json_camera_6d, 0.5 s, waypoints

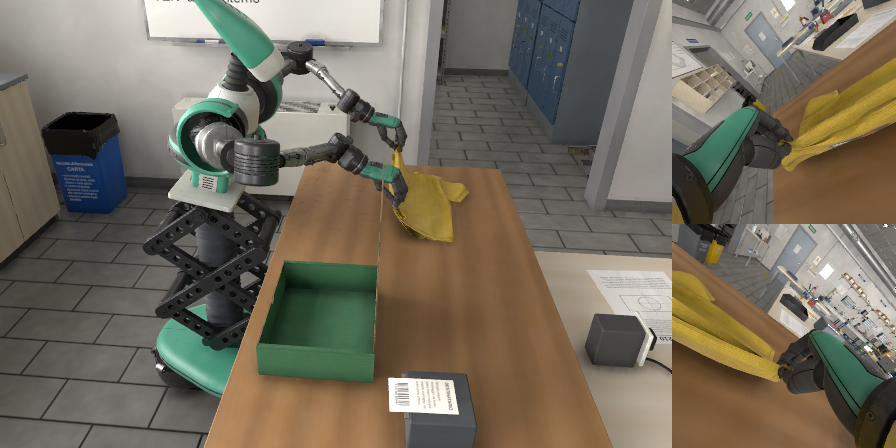R 160 -66 1509, 32 84 44, 94 -23 -23, 0, tips 14 47 121, 20 57 126, 4 55 124, -12 50 122, -28 53 109. L 200 -253 1831, 33 83 44, -94 24 23, 0, tips 15 -46 122, 23 -59 126, 3 -54 125, -13 -50 122, -27 -51 109. Base. Camera 1597, 1 -87 -49
{"right": {"position": [0.160, -0.066, 1.509], "rotation": [0.094, -0.494, 0.865, 0.944, -0.232, -0.235], "gripper": 0.000, "thumb": [0.014, 0.047, 0.121], "index": [0.020, 0.057, 0.126], "middle": [0.004, 0.055, 0.124], "ring": [-0.012, 0.050, 0.122], "little": [-0.028, 0.053, 0.109]}, "left": {"position": [0.200, -0.253, 1.831], "rotation": [-0.086, 0.495, -0.865, -0.941, 0.244, 0.234], "gripper": 0.000, "thumb": [0.015, -0.046, 0.122], "index": [0.023, -0.059, 0.126], "middle": [0.003, -0.054, 0.125], "ring": [-0.013, -0.050, 0.122], "little": [-0.027, -0.051, 0.109]}, "base": [0.000, 0.000, 0.000]}

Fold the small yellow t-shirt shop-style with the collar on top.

{"right": {"position": [0.109, -0.037, 1.531], "rotation": [0.094, -0.496, 0.863, 0.976, -0.125, -0.178], "gripper": 0.000, "thumb": [0.021, 0.079, 0.101], "index": [0.020, 0.033, 0.114], "middle": [0.005, 0.045, 0.119], "ring": [-0.013, 0.050, 0.122], "little": [-0.028, 0.053, 0.109]}, "left": {"position": [0.150, -0.222, 1.853], "rotation": [-0.088, 0.496, -0.864, -0.975, 0.135, 0.177], "gripper": 0.000, "thumb": [0.021, -0.080, 0.100], "index": [0.019, -0.031, 0.113], "middle": [0.004, -0.045, 0.120], "ring": [-0.013, -0.050, 0.122], "little": [-0.027, -0.052, 0.109]}, "base": [0.000, 0.000, 0.001]}
